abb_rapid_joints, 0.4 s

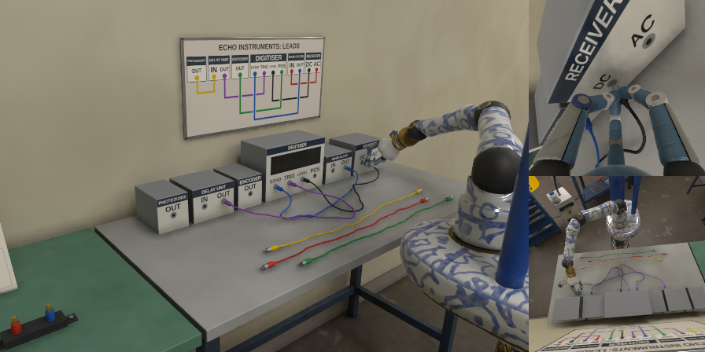R joints 67 76 55 63 -21 24 127, 695 -387 921, 76 6 -65, -64 -14 -76, 1, tips 0 -2 143, 11 5 145, -11 3 144. Torso joints 567. Base. Camera -330 1025 1435, 72 -61 -33, -64 -77 2
MoveAbsJ [67.0,75.5,54.8,63.1,-20.9,24.1,126.7], vmax, fine, tool0;
g_MoveTo 1.2;
Set_thumb [0.0,-2.2,142.8];
Set_index [10.8,5.2,145.3];
Set_middle [-11.1,3.2,144.2];
Set_torso [566.9];
Set_base [0.0,0.0,0.0];

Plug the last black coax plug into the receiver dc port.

MoveAbsJ [66.9,75.6,54.8,63.1,-20.9,23.9,126.7], vmax, fine, tool0;
g_MoveTo 26.7;
Set_thumb [0.0,-19.6,146.2];
Set_index [18.4,10.8,146.6];
Set_middle [-17.9,11.0,146.9];
